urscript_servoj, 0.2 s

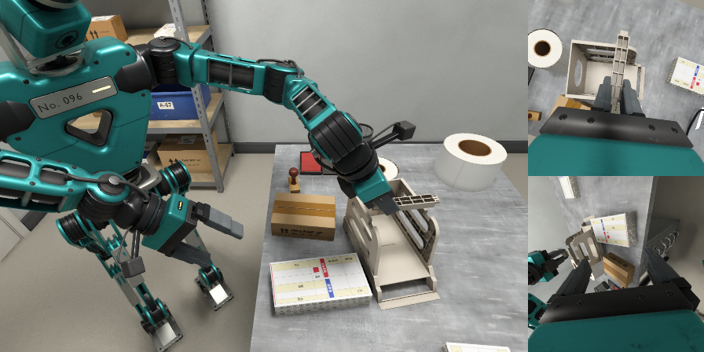R joints 120 10 -133 108 43 -17 -5, 471 74 182, 41 58 -71, -40 -58 -71, 94. L joints 78 37 -71 69 -138 97 80, 619 366 199, 27 50 -82, 83 -56 -6, 20. Torso joints 152. Camera 787 -33 613, -62 44 -65, 63 77 -8
servoj([2.0887, 0.1709, -2.3267, 1.8862, 0.7538, -0.3040, -0.0811]) # right
rq_move(0) # right
servoj([1.3696, 0.6433, -1.2411, 1.2127, -2.4029, 1.6963, 1.4027]) # left
rq_move(201) # left
set_torso([0.152])

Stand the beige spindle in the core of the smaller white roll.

servoj([1.4097, 0.6648, -1.2574, 1.2125, -2.3583, 1.7361, 1.2344]) # left
rq_move(254) # left
